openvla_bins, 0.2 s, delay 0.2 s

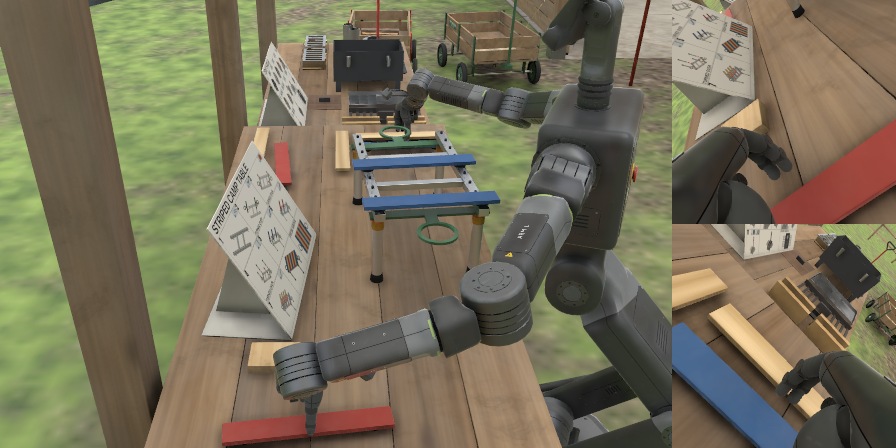R 220 -299 2187, 2 86 52, -22 -50 84, 59, tips 15 10 124, 23 84 126, 6 84 125, -10 41 65, -22 39 60. L -47 326 1174, 0 85 52, 10 52 -85, 59, tips 15 -10 125, 24 -83 126, 7 -84 126, -10 -40 66, -21 -39 59. Base. Camera 1717, -1 -86 -51

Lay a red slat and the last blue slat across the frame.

128 131 131 128 132 131 156 128 128 128 128 128 128 128 128 128 128 128 128 128 128 128 128 129 128 128 128 128 157 128 128 128 128 128 128 128 128 128 128 128 128 128 128 128 128 128 128
